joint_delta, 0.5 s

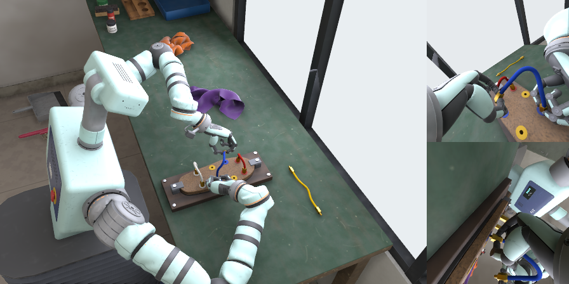R joints 58 67 -36 111 -60 79 9, 457 -95 56, 26 88 -40, -96 29 0, 0, tips 11 29 89, 15 47 92, 5 38 53. L joints 109 49 -72 124 -151 83 -101, 504 -51 99, 4 -39 -92, -97 19 -12, 3, tips 14 -28 91, 16 -48 92, 6 -38 52. Torso joints 99. Base. Camera 149 -820 1084, 25 62 -74, 93 -38 0

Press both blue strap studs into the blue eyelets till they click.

R494495493488494505483499t507520488i505479483m500500500 L501498501495503498497497t501494498i501506497m500500500 T499 B500500500
